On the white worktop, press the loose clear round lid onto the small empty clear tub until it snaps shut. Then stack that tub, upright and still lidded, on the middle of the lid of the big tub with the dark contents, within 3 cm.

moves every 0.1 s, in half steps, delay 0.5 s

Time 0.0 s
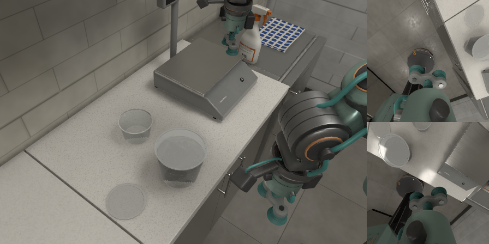C546 R536613429501600500483500599040e585535376 L543611313500600500482500598040e597541264

hold
R497486497 L500500500
R492466492
R477456475
R454458452
R436474436
R425494429
R422510427
R423520426
R426530427
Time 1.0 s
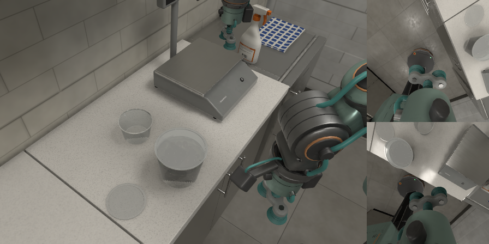C546 R532605425501600501483500599040e588534376 L543611313500600500482500598040e597541264

R427538429
R430546432499500503500
R431552433
R432556435
R436562440
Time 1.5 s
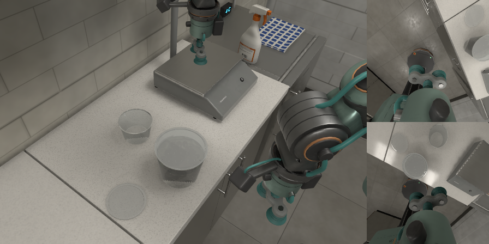C546 R512606405502600501483499599040e583536377 L543611313500600500482500598040e597541264

R439570443
R442574444
R446578449
R448584453
R451588455
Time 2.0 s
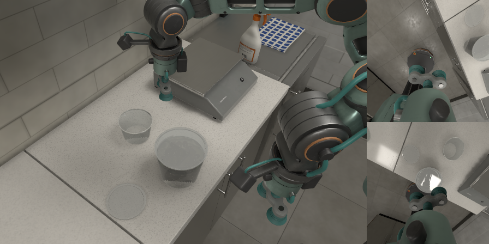C546 R495618388501600501483499599040e569547376 L543611313500600500482500598040e597541264

R458592461
R464598465
R468600470
R473604477
R477608481
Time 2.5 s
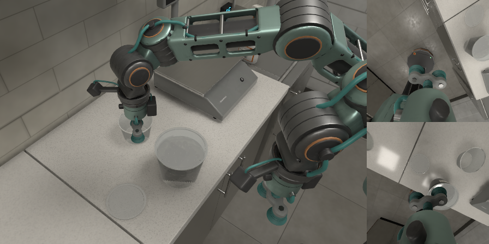C546 R478641371501600501483500599040e555564374 L543611313500600500482500598040e597541264

R484602487
R490592491
R496572495
R499550498
R500528500
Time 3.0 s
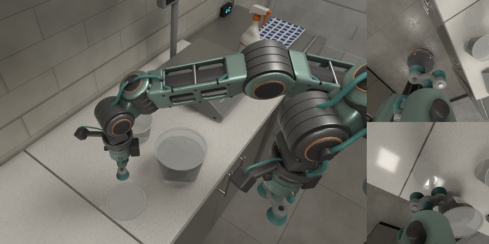C546 R469668362501600500483500599040e544587372 L543611313500600500482500598040e597541264

R501510502501500502500
hold
hold
R502504499
R511518500
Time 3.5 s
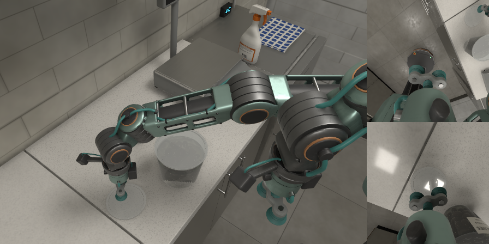C546 R467687361501600500483500599040e541606372 L543611313500600500482500598040e597541264

R522534502500500500460
R520540500
R513540501
R509532501
R503520501
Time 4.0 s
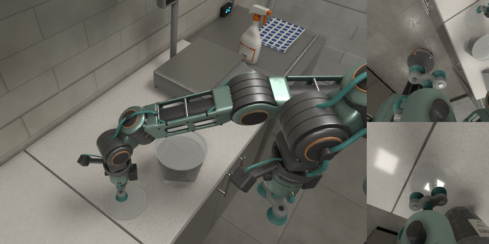C546 R467690361500600500483500599040e541606371 L543611313500600500482500598040e597541264

R500508500
hold
R502500499
hold
hold
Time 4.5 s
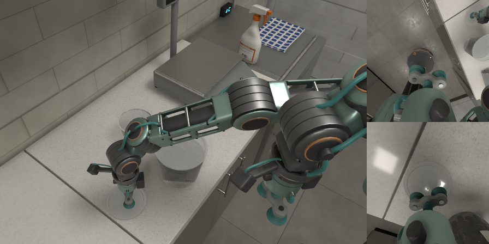C546 R471699361500600500483500599000e541608369 L543611313500600500482500598040e597541264

R500502500
R500504500
R500504500
hold
hold
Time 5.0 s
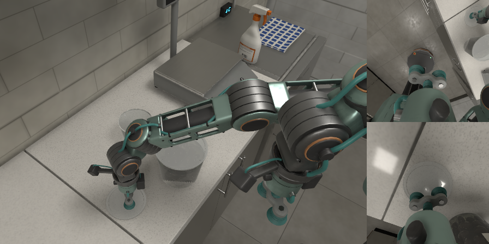C546 R472700361500600500483500599000e541609369 L543611313500600500482500598040e597541264

hold
R500502500
R500504500
hold
hold
R500500500
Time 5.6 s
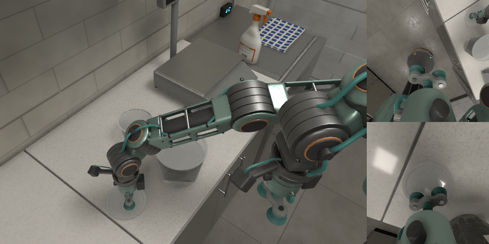C546 R471701361500600500483500599000e541610369 L543611313500600500482500598040e597541264

hold
R500502500
R492512501
R486522502
R488524503e498550516
R494516500
hold
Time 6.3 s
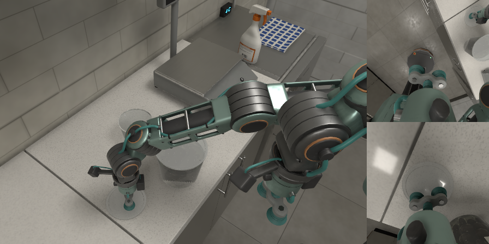C546 R471702361500600500483500599000e541610369 L543611313500600500482500598040e597541264

hold
hold
R500504500
R500500500
R500484500
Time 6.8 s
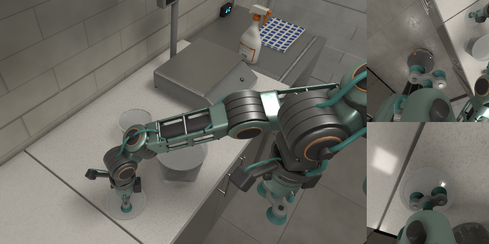C546 R469706361500600500483500599000e541619372 L543611313500600500482500598040e597541264

R500462500
R502436504
R502420510
R501412519
R500408530
R500412546499500498500
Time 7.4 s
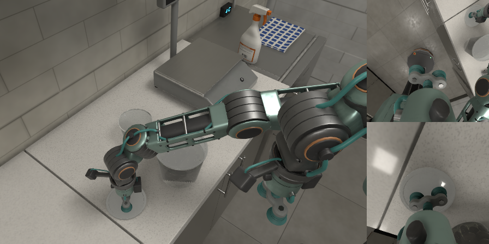C546 R469705361500600500483500599000e541618372 L543611313500600500482500598040e597541264

R499420559
R498434572
R496446584
R496464595
R496480599
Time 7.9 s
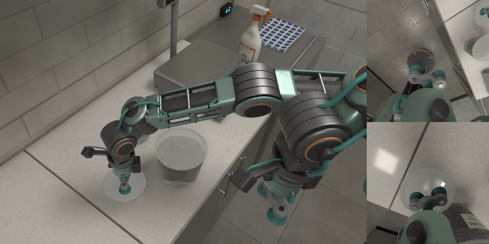C546 R469683366500600500483500599000e542598372 L543611313500600500482500598040e597541264

R496494599
R496502599e498528562
R496512599e497544566
R496520599
R495522587 L500500500
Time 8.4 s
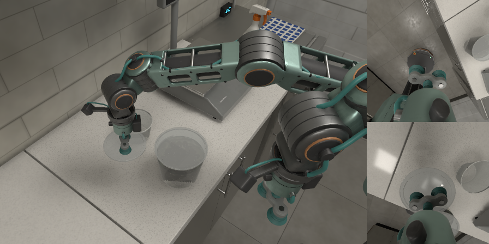C546 R468666387500600500483500599000e543588384 L543611313500600500482500598040e597541264

R496522573
R498518553
R499514535
R500506515
R500500504
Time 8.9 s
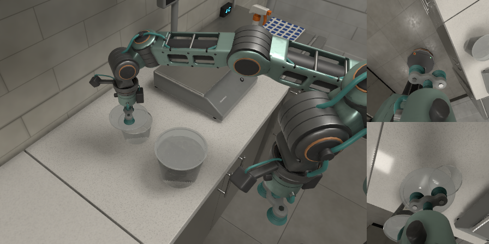C546 R466667414501600500483500599000e543597403 L543611313500600500482500598040e597541264

hold
hold
R507522497
R515544494
R513550495
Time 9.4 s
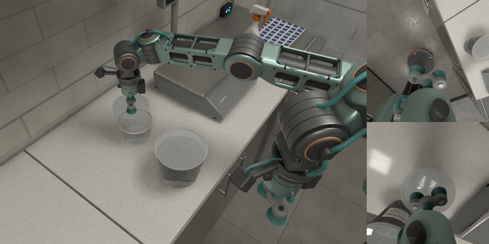C546 R466671428500600500483500599000e544607412 L543611313500600500482500598040e597541264

R509546496
R506538498
R502524499
R500510500
R500502500
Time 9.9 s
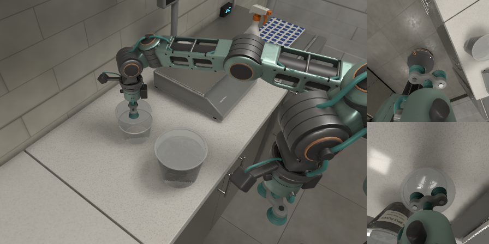C546 R468678427500600500483500599000e544607411 L543611313500600500482500598040e597541264

hold
hold
R500502500
R500506500
R500510500
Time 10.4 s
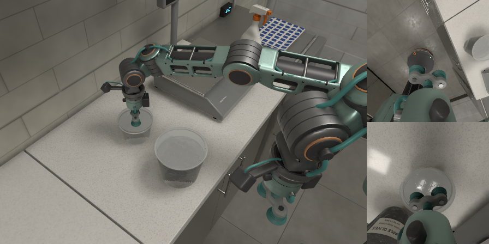C546 R469685427500600500483500599000e543610410 L543611313500600500482500598040e597541264

R500512500
R500516500
R500524500
R500532500
R500536500
R501536502
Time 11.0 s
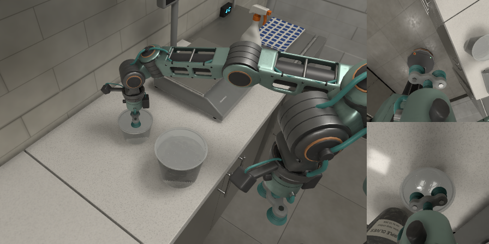C546 R469686427500600500483500599000e543612410 L543611313500600500482500598040e597541264

R501536502
hold
hold
R500502500
R502468499e500458494
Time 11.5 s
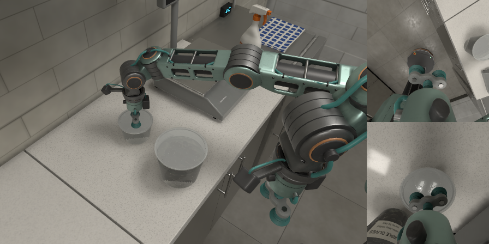C546 R469687427500600500483500599000e544614410 L544611312499600501482499598040e597540264

R502434495e499440492
R510416492
R519404483
R525404477
R531408470
R538416460
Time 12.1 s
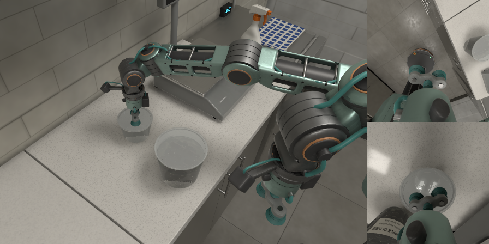C546 R469683427500600500483500599000e543610410 L542612313500600500482500598040e597541264

R548426450
R558434441
R566450435
R570468429
R571484427
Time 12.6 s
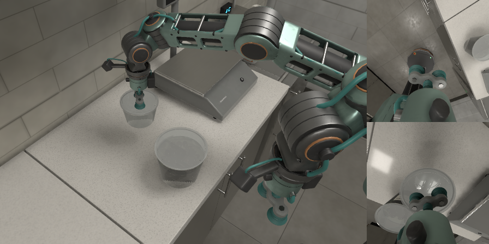C546 R475658421499600500483500599000e546585402 L543611313500600500482500598040e597541264

R571496427499500498500
R564508434
R553516445
R538520460
R522522476
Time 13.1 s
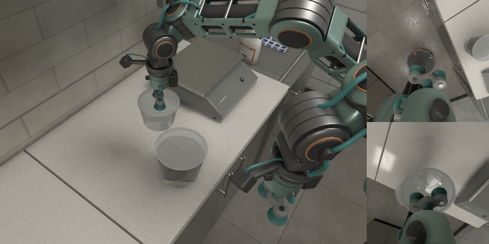C546 R492644404499600500483500599000e555562379 L543611313500600500482500598040e597541264

R509514490
hold
hold
hold
R504514500
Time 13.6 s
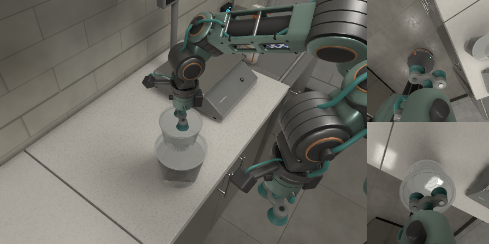C546 R507647389500600500483500599000e565556360 L543611313500600500482500598040e597541264

R505530502
R503528501
R500516500
R500506500
hold
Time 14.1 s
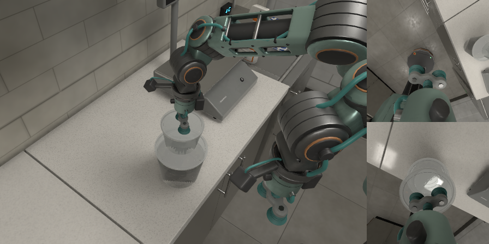C546 R507648389500600500483500599000e565556359 L543611313500600500482500598040e597541264

hold
hold
R501502502500500500530
hold
hold
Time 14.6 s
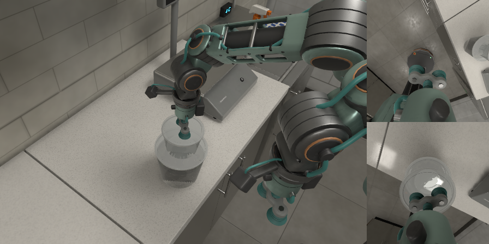C546 R508653389500600500483500599000e563558358 L543611313500600500482500598040e597541264

hold
R500500500
R502486499
R506470498
R516454498e524478490
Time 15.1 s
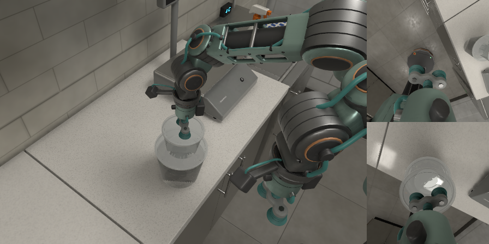C546 R508653389500600500483500599040e563558358 L543611313500600500482500598040e597541264

R530446498e534470488
R544448497e548456495
R555456497e557446502
R553470497e552454504
R543482499e539468505
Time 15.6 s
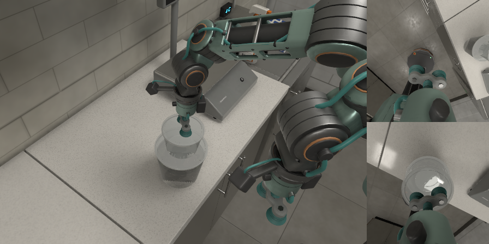C546 R508650389500600500483500599040e565557358 L542611313500600500482500598040e597541264

R522494500e521484504
R504500498
hold
hold
hold
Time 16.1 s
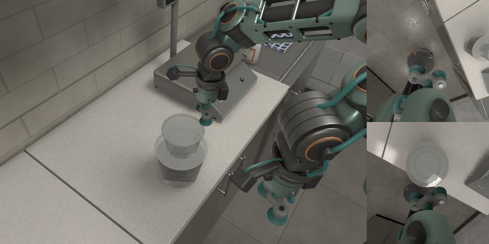C546 R521637388500600500483500599040e578545356 L543611313500600500482500598040e597541264

hold
hold
R500500500
hold
hold
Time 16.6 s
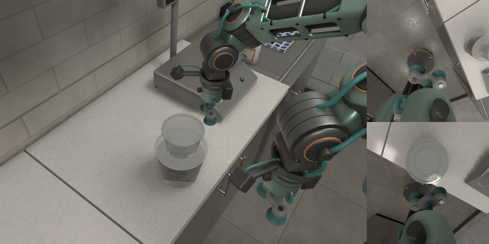C546 R523637388500600500483500599040e580543357 L542611313500600500482500598040e597541264

hold
hold
hold
hold
hold
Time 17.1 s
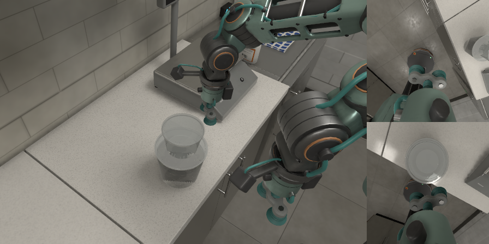C546 R523637388500600500483500599040e580543357 L543611313500600500482500598040e597541264

hold
hold
hold
hold
hold
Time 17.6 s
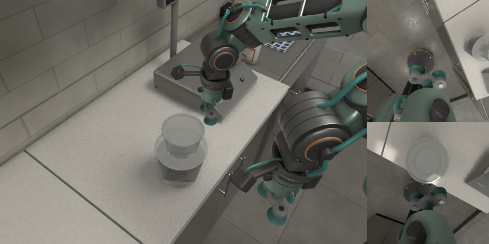C546 R523637388500600500483500599040e580543357 L543611313500600500482500598040e597541264

done
